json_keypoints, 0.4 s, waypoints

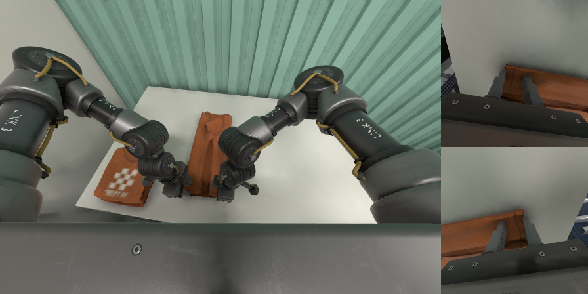R 300 4 21, 2 24 -97, -100 9 0, 34. L 309 125 21, -2 -24 -97, 100 -9 1, 34. Base. Head 0 58. Camera 119 0 621, 53 0 -85, 0 -100 0
{"right": {"points": [296.8, -23.9, 137.8, 326.5, 1.9, 21.3, 272.6, 6.7, 21.2]}, "left": {"points": [310.8, 153.6, 137.8, 335.7, 122.5, 21.4, 282.3, 127.2, 21.1]}, "base": [0.0, 0.0, 0.000], "head": [0.003, 1.011]}

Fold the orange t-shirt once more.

{"right": {"points": [297.0, -22.9, 132.9, 326.7, 2.9, 16.3, 272.8, 7.7, 16.2]}, "left": {"points": [310.8, 152.8, 132.7, 335.6, 121.6, 16.4, 282.2, 126.4, 16.1]}}
